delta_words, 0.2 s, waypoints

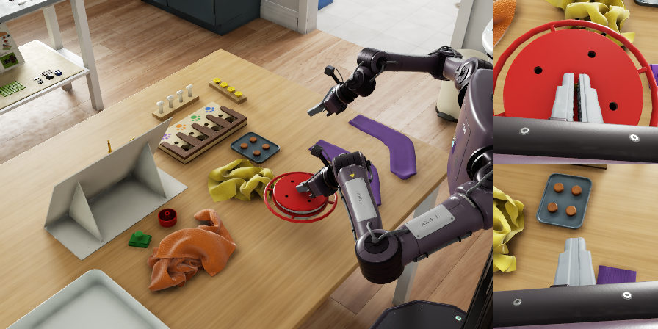R 209 1114 1596, -64 71 30, 43 0 90, 0. L 155 1154 1275, -54 70 46, 65 0 76, 4. Base. Camera 2112, 0 64 77, 100 0 0

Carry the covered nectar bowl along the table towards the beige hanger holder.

R right 1 up 1 away 2 tipaway 0 L up 3 tipaway 0 close 4 B500500500
